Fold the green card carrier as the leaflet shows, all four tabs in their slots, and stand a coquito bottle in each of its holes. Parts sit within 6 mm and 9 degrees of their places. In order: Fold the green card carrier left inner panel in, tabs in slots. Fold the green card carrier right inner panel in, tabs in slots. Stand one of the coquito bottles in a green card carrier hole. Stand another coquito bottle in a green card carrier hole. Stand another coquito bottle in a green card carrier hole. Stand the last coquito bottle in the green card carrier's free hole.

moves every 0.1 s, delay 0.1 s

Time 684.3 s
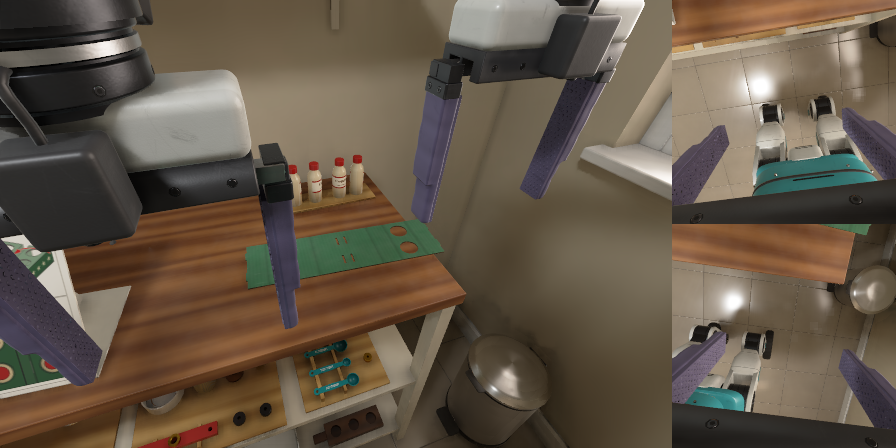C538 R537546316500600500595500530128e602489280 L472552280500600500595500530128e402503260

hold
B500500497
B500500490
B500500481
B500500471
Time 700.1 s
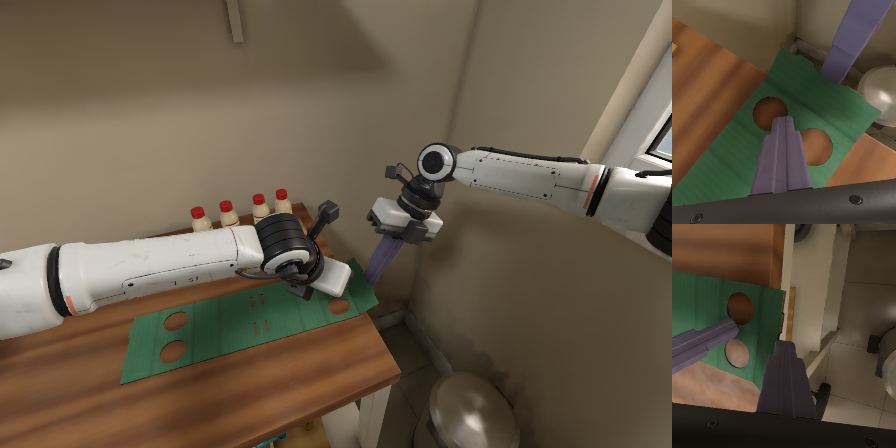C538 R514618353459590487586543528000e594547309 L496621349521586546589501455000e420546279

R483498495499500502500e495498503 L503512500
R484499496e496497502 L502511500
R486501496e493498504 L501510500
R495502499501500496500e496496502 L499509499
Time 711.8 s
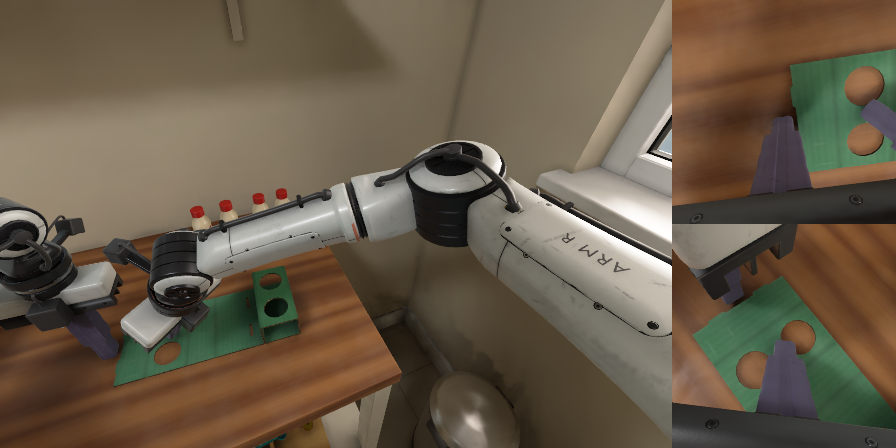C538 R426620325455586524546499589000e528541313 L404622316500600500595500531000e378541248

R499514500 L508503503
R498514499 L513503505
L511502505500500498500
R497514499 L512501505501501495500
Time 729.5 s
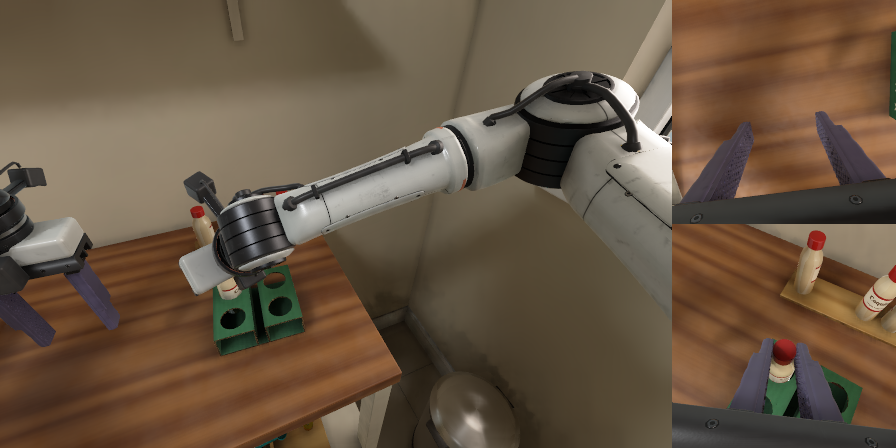C538 R450597340456573552576500565024e551527317 L407598311500600500595500532070e376527243

hold
R500500500500500500515
hold
hold
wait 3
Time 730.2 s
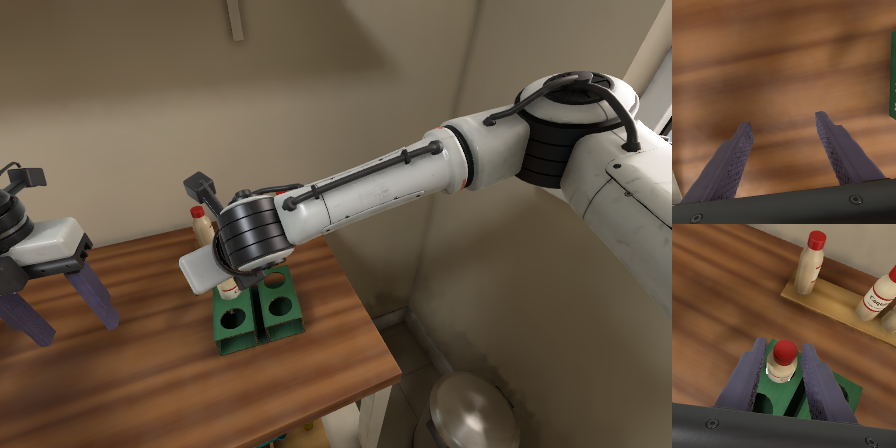C538 R450597340456573552576500565039e551527317 L407599311500600500595500532070e376527243

R500496500
R500488500
R497479505
R492474513
R485478523e491490497
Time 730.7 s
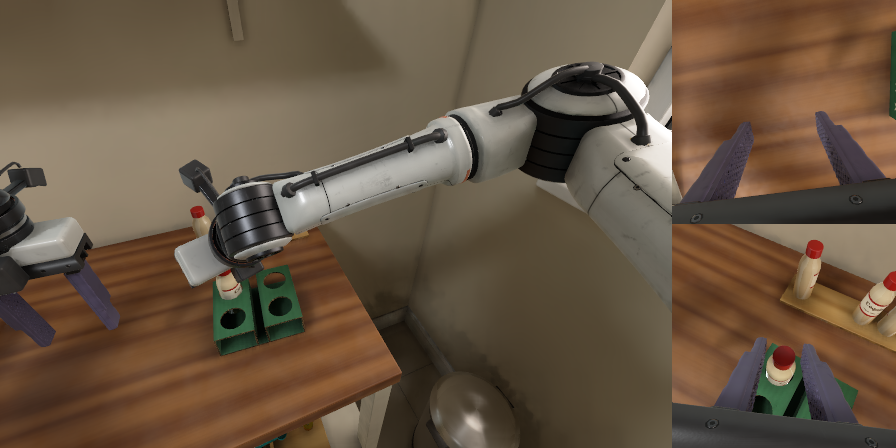C538 R449590341456573552576500565039e551523316 L407598311500600500595500532070e376527243

R480491532e485499498
R477499537e479505498
R476502538
R476502538
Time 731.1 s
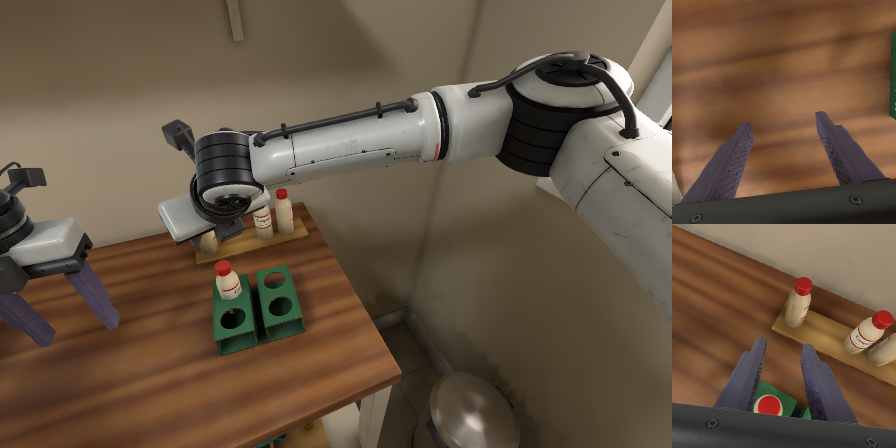C538 R441586353456574551576500565039e545523316 L407598311500600500595500532070e376527243

R477502538
R478502535
R480502532
R484501526
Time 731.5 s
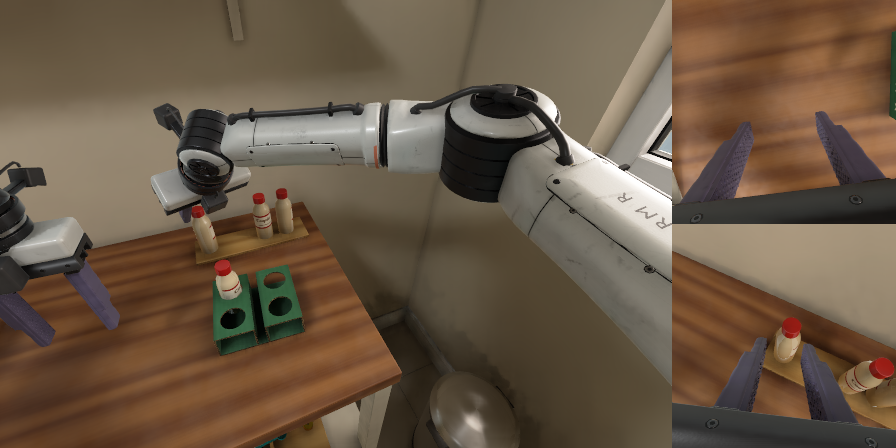C538 R431587370456574551576500565039e532530313 L407598311500600500595500532070e376527243

R489501519
R493501511
R497501505
hold
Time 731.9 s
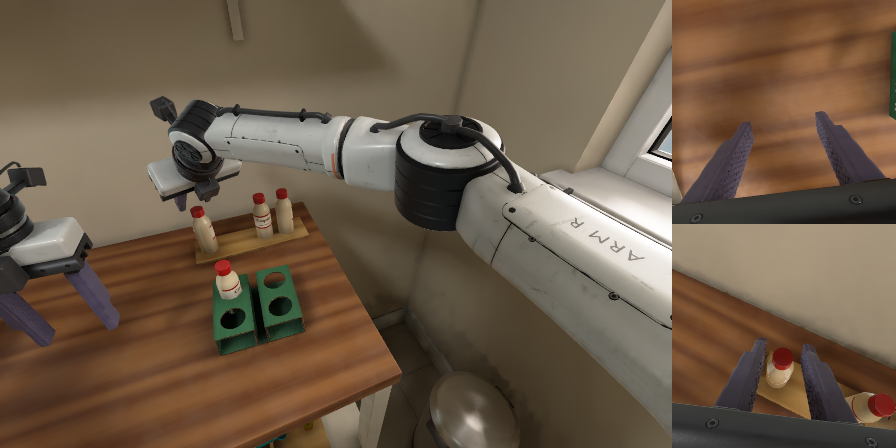C538 R426587378456574551576500565039e523534310 L407598311500600500595500532070e376527243

R500500500
hold
R500503500
R500510500
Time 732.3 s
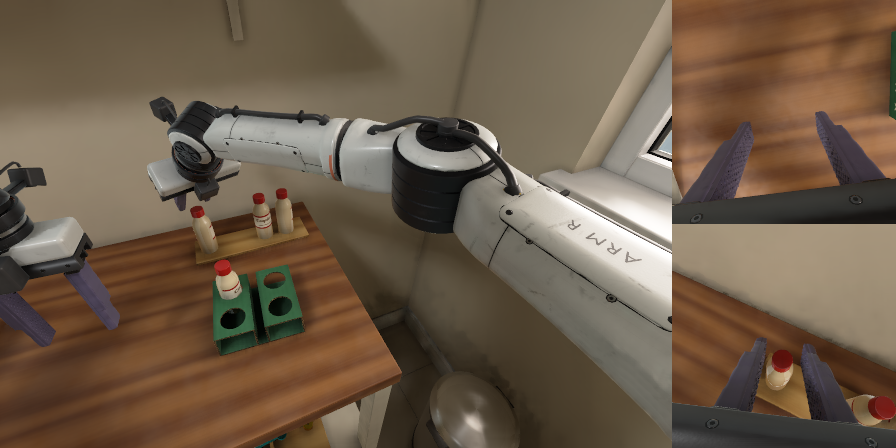C538 R426587379456573552576500565039e523535310 L407598311500600500595500532070e376527243

R499515500
R499516500e498505499
R500514500
R500509500
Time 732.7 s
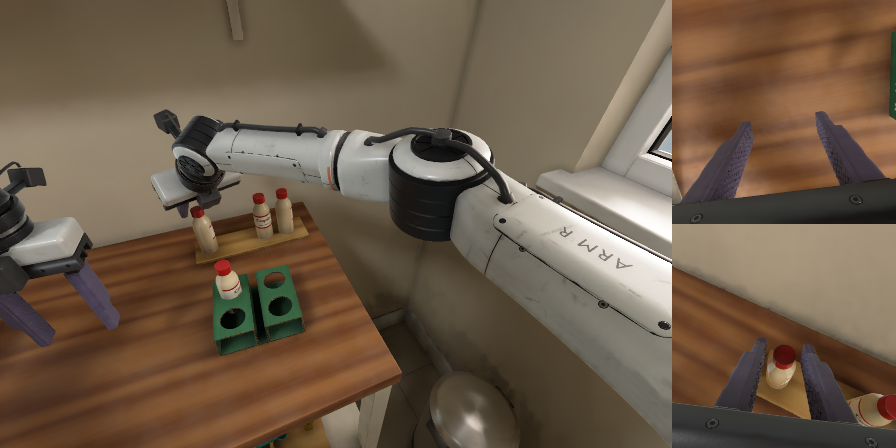C538 R425593379456573552576500565039e522537310 L407598311500600500595500532070e376527243

R500505499
hold
R501501500
hold
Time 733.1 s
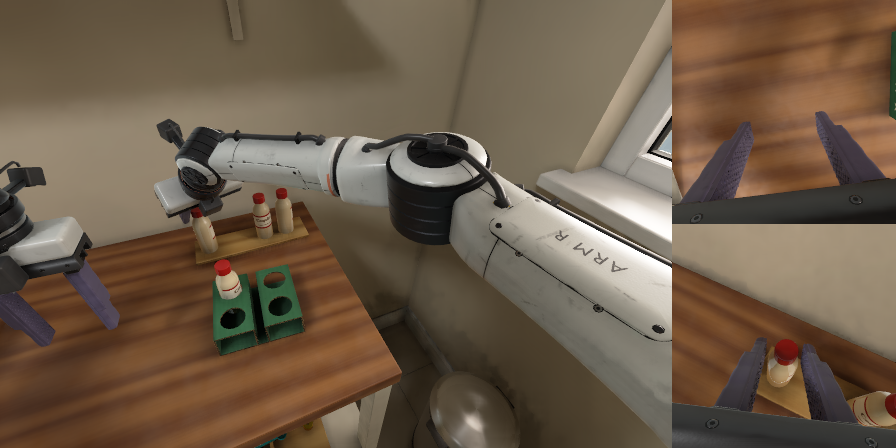C538 R425595378456573552576500565039e522538310 L407598311500600500595500532070e376527243

R500500500500500500461
hold
hold
hold
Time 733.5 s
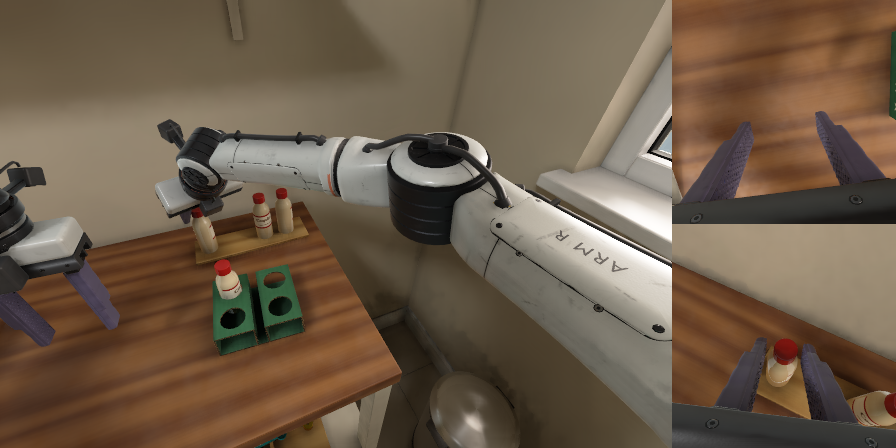C538 R425596378456573552576500565034e522538310 L407598311500600500595500532070e376527243

hold
hold
R500495500
R500485500
R501474496
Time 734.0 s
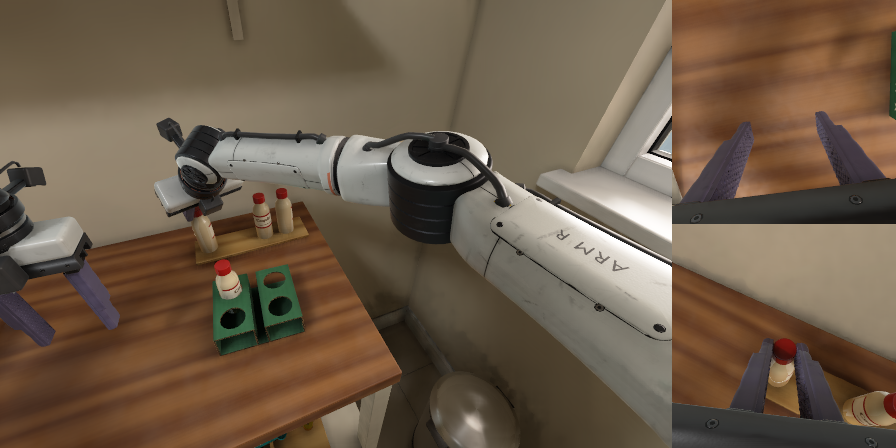C538 R425594378456573552576500565024e522537310 L407598311500600500595500532070e376527243

R503465486
R505469473e518474506
R509484461e524474506
R511496454
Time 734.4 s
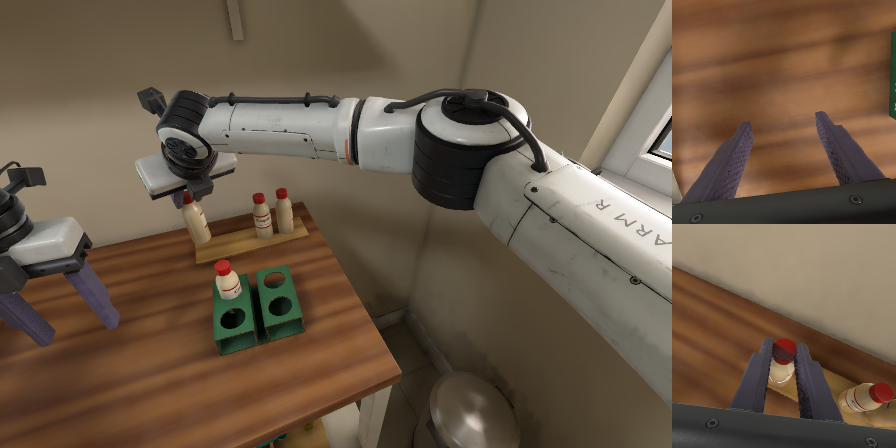C538 R428581367456573552576500565024e530526312 L407598311500600500595500532070e376527243

R511500451
R511501450
R511501450e510487500
R511501451e506488499
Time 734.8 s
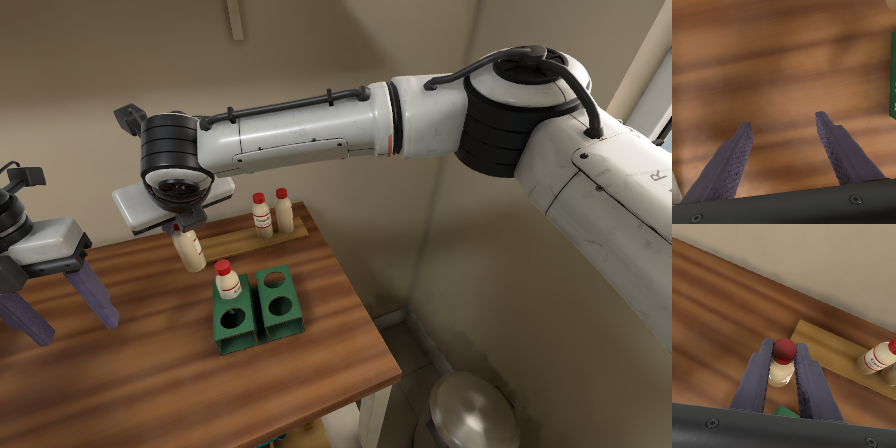C538 R432581348456573552576500565024e536522313 L407598311500600500595500532070e376527243

R511501451e503489498
R516501455e506491499
R526503463e514492501
R533503477e523493503
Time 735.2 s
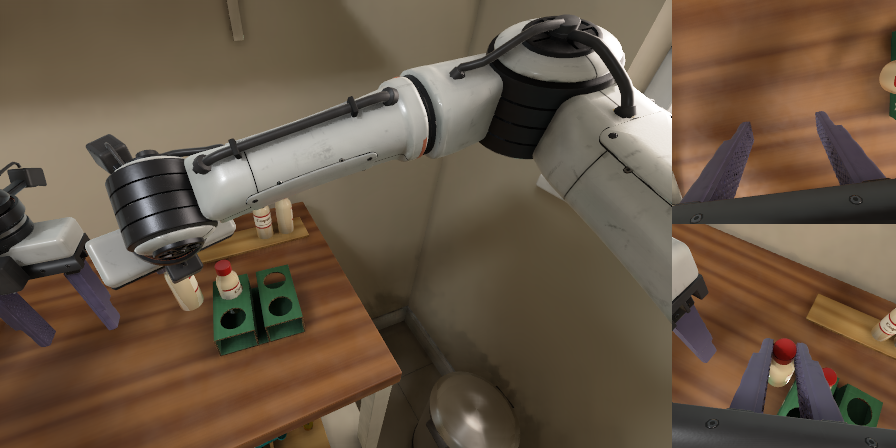C538 R438582328456573552576499565024e538517313 L407599311500600500595500532070e376527243

R536504493e530498505
R531504502e529499504
R523503504
R513501502
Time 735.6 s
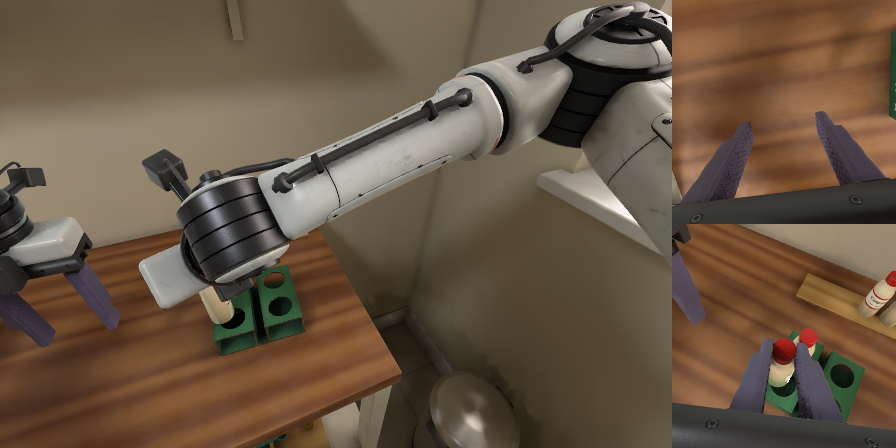C538 R452583325455573552576500566024e550515314 L407598311500600500595500532070e376527243

hold
hold
hold
R501500499
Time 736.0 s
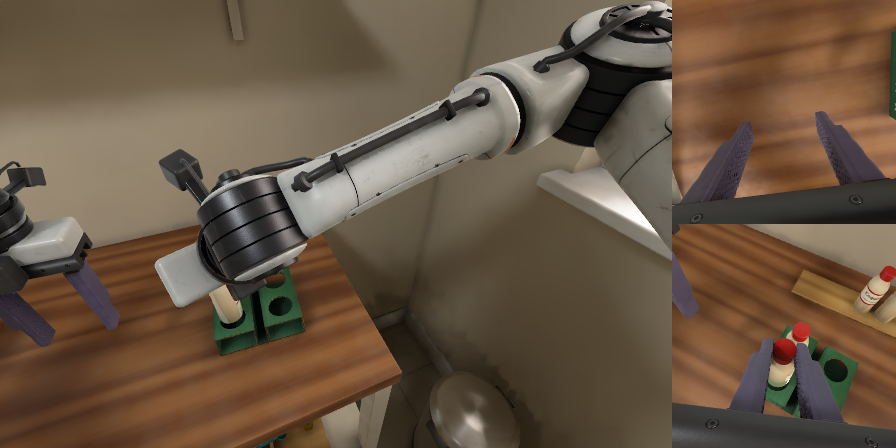C538 R454584326456573552576500565024e553515314 L407598311500600500595500532070e376527243

R502501498
R502504498
R501509499
R500514500
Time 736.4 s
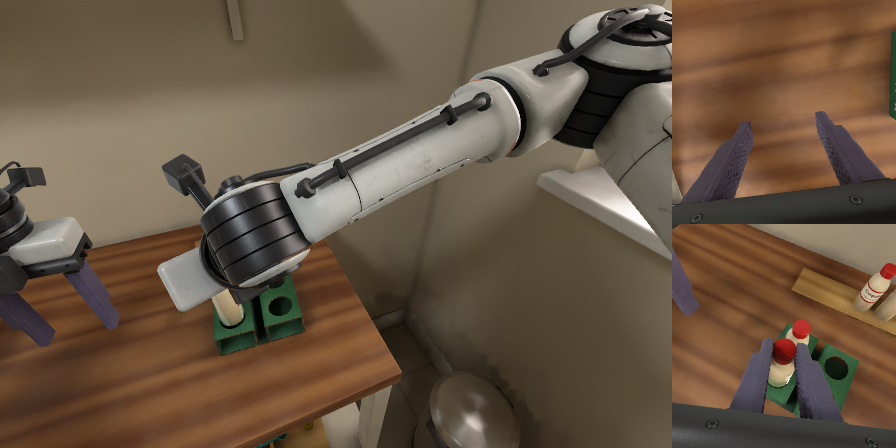C538 R455585325456573552576500565024e553516314 L407598311500600500595500532070e376527243

R500518499
R500519499
R500519500
R500515500e498507502
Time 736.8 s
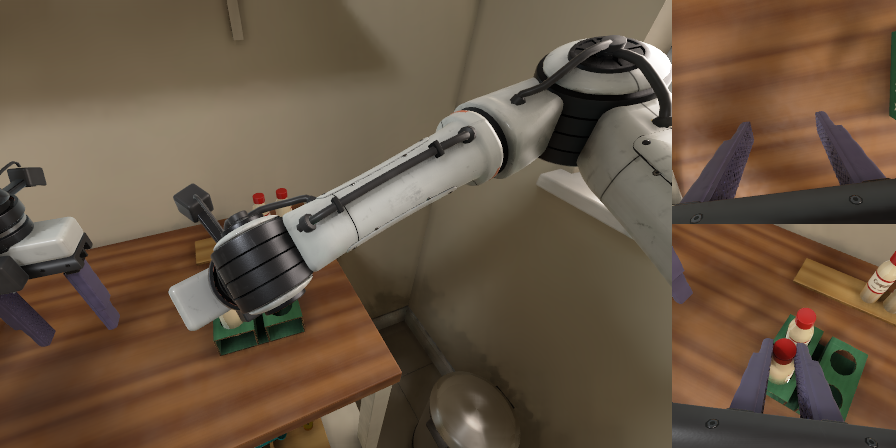C538 R455593325456573552576500565024e552520316 L407598311500600500595500532070e376527243

R500510499e498503501
hold
R500501500
hold
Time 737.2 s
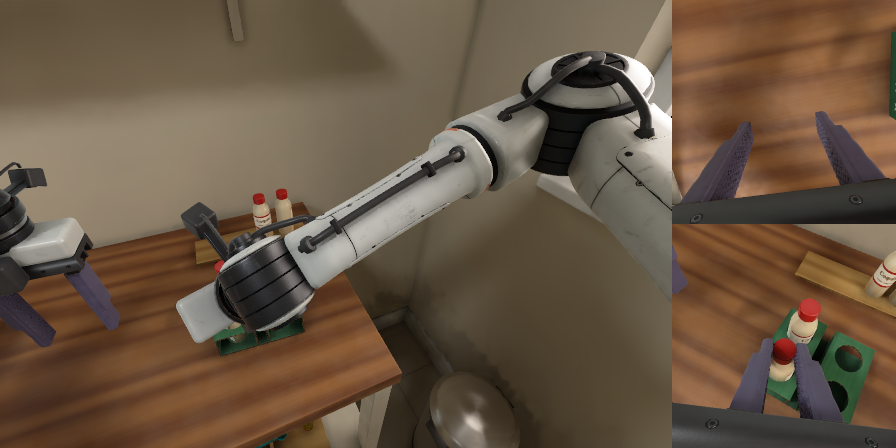C538 R455597325456573552576500565024e551523316 L407599311500600500595500532070e376527243

hold
hold
R500500500500500500515
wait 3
R501498500
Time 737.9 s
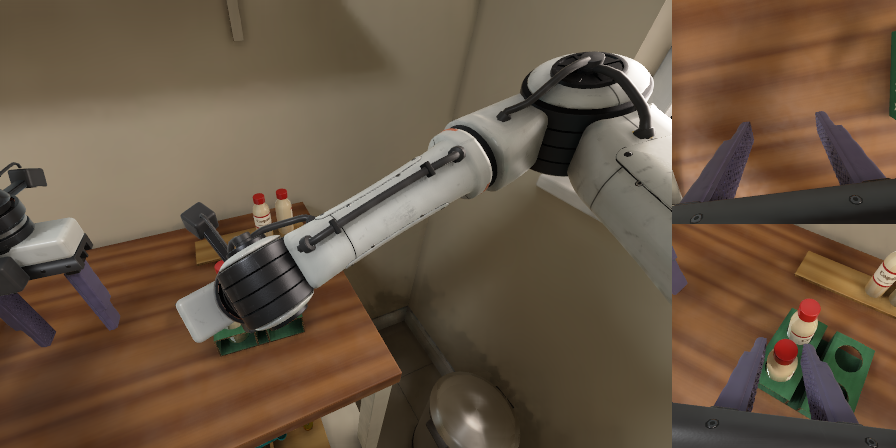C538 R455597325456573552576500565039e551523316 L407599311500600500595500532070e376528243

R501490500
R500481502
R499476515
R499476530
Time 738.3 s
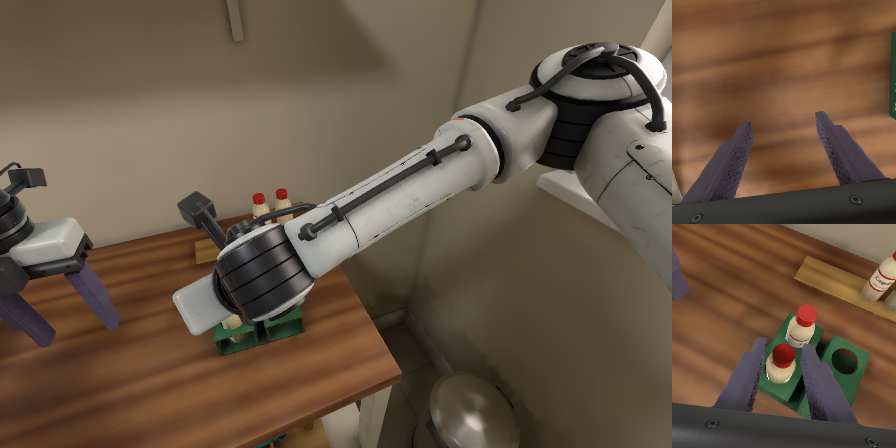C538 R455593325456573552576500565039e552521316 L407599311500600500595500532070e376527243

R500486542e514494499
R500496549e510500500
R500500552e506505501
R500502552e504508502
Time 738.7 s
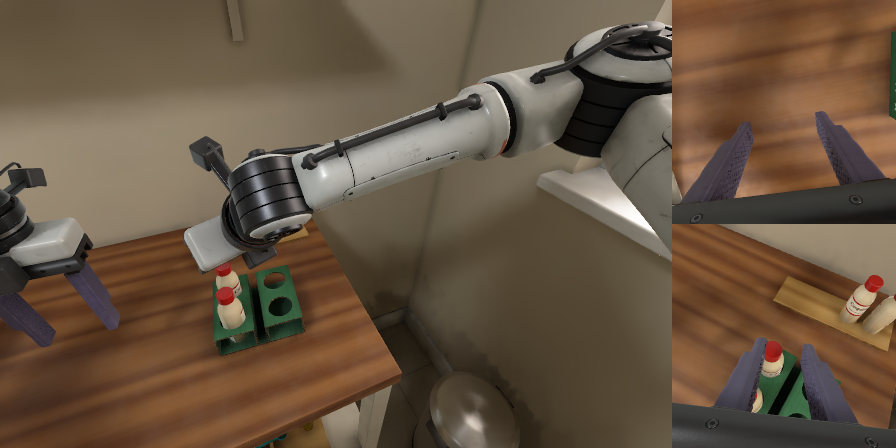C538 R455586342456574551576500565039e557518315 L407599311500600500595500532070e376527243

R500501552e500508502
R501501551
R500502551
R500502551
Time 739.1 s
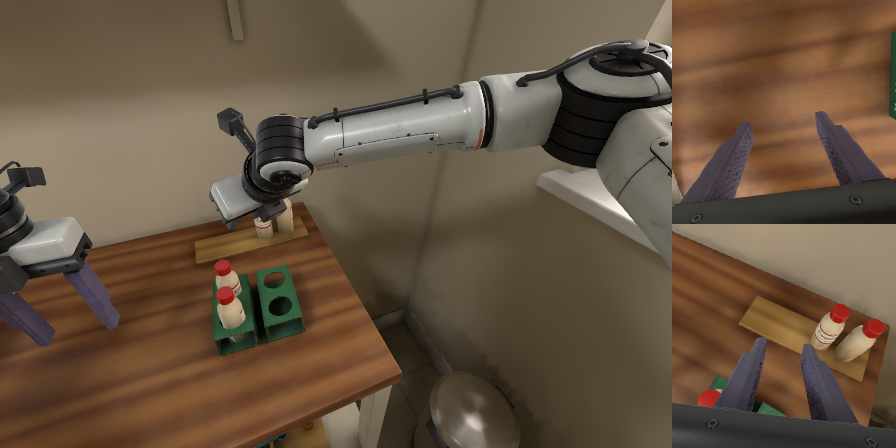C538 R455586365456574551576500565039e557522316 L407598311500600500595500532070e376527243

R500501546
R499500539
R499501529e486507500
R499501520
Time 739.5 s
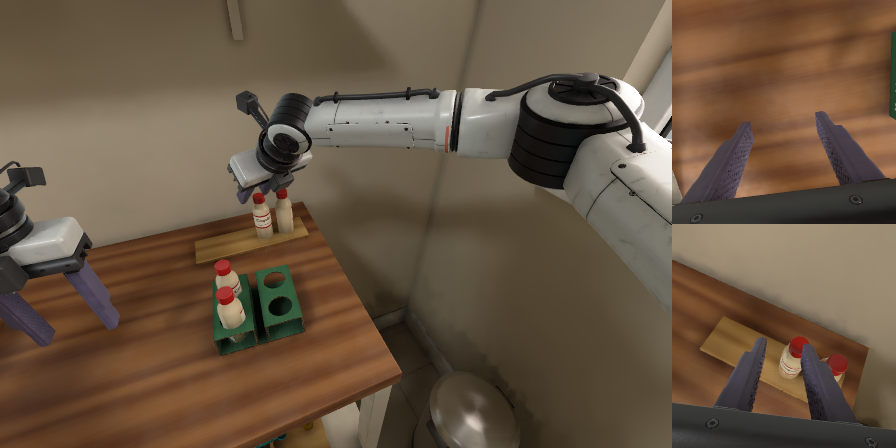C538 R455587387456574551576500565039e550528317 L407598311500600500595500532070e376527243

R500501510
R500500503
hold
hold
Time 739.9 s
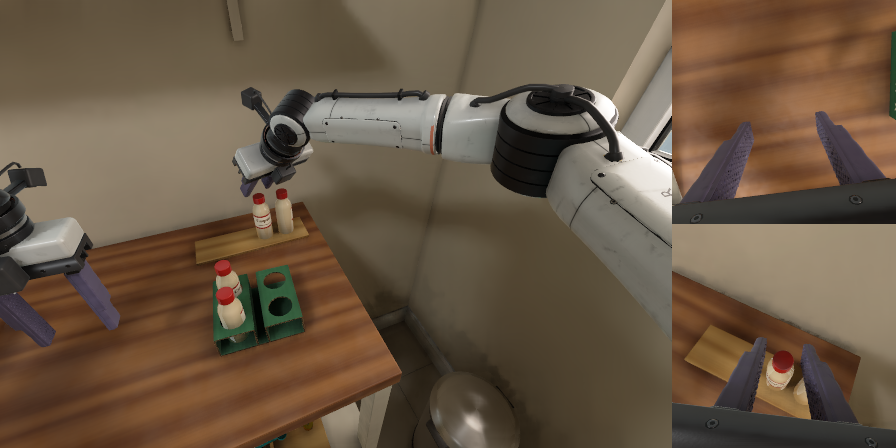C538 R455587391456574551576500565039e549530317 L407599311500600500595500532070e376527243

R500507500
R501514500
R501517500
R501515500
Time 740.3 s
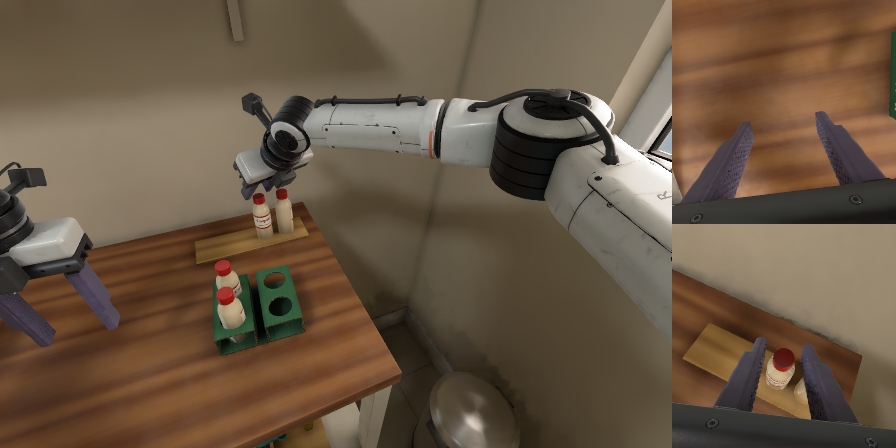C538 R455590391456573552576500565039e549531317 L407599311500600500595500532070e376527243

R500511500
R500507500
hold
R500501500
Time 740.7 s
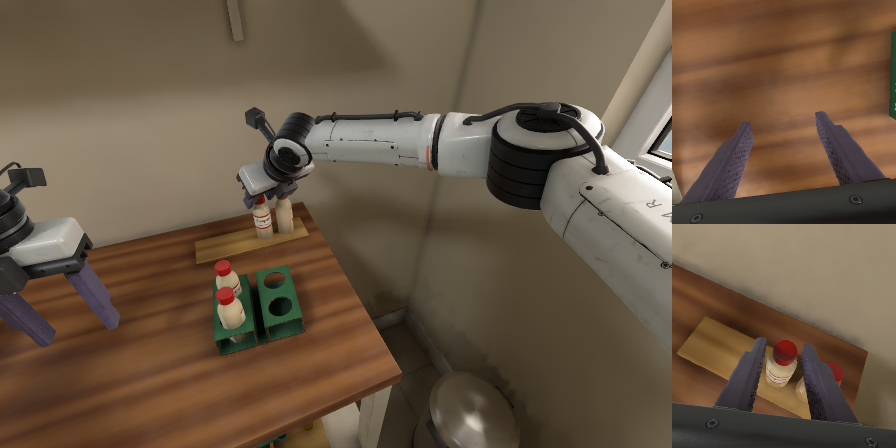C538 R455595391456573552576500565039e548534318 L407599311500600500595500532070e376527243

R500500500500500500460
hold
hold
hold
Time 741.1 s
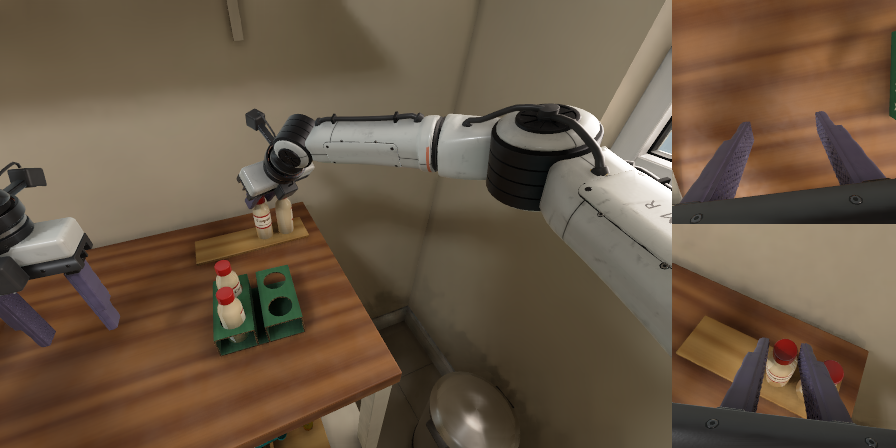C538 R455596391456573552576500565025e548534318 L407599311500600500595500532070e376527243

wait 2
R500498500
R500490500
R500480499
R502470492e507481499
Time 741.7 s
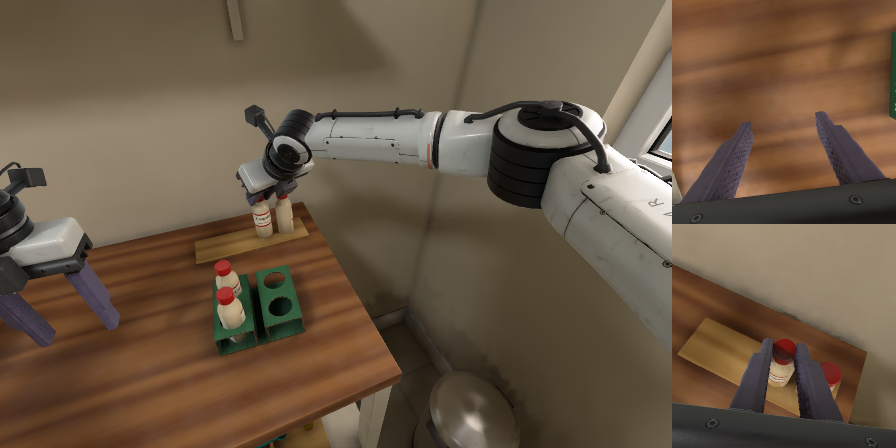C538 R455593391456573552576500565024e549533317 L407599311500600500595500532070e376527243

R505466483e514475498
R510477471e523478498
R513492459e528484498
R514500455e528487497
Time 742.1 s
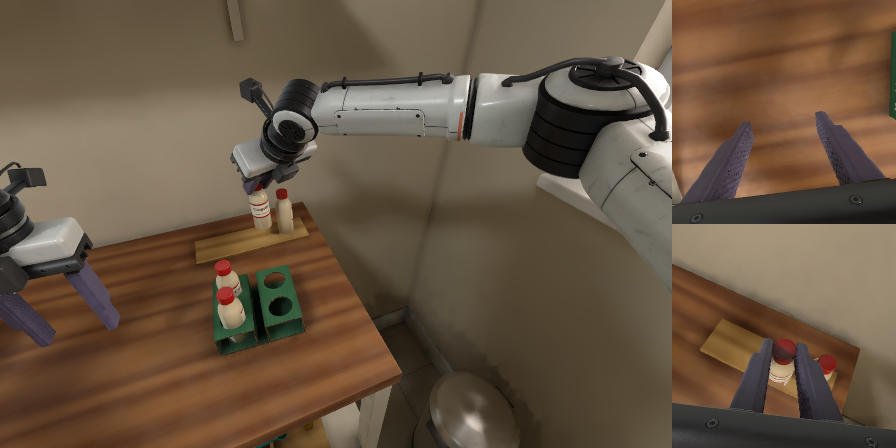C538 R458582381456573552576499565024e555524317 L407599311500600500595500532070e376528243

R514502454e525489496
R514503454e522492496
R514503455e519493496
R513503460e515496497
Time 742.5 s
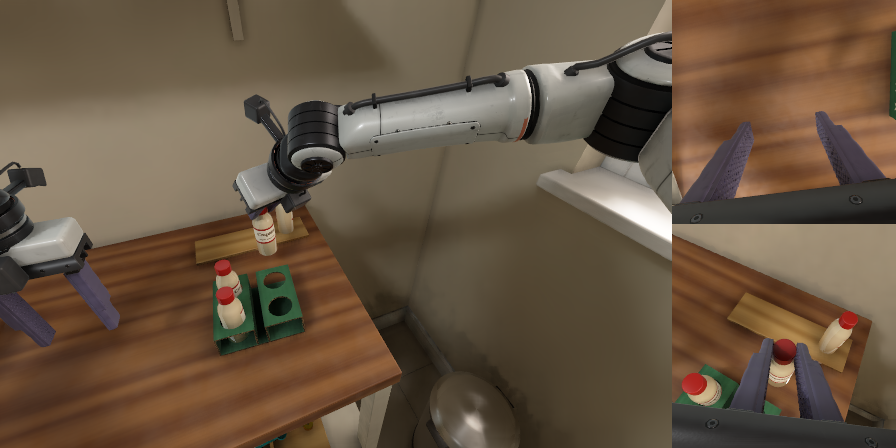C538 R464583361456573552576499565024e566519315 L407598311500600500595500532070e376527243

R510502466e511496497
R507502475e507497498
R505501483e504499499
R502500492e502498499
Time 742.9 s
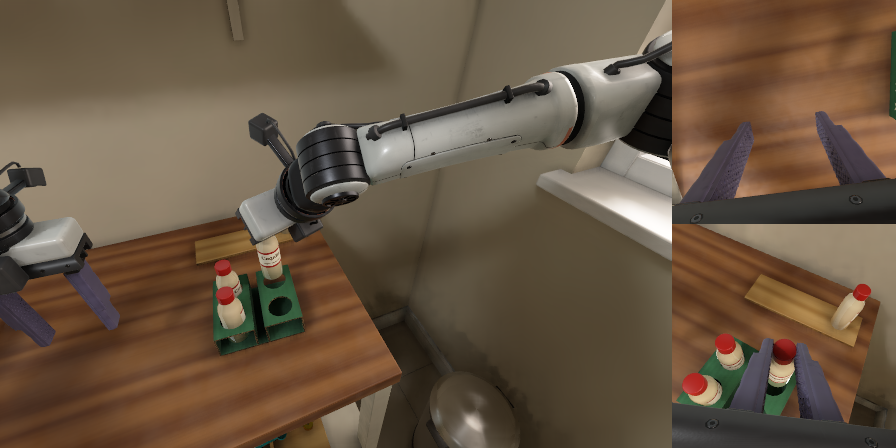C538 R468583348456573552576499565024e571517314 L407598311500600500595500532070e376528243

hold
R500500500
hold
R500500499
R500500498
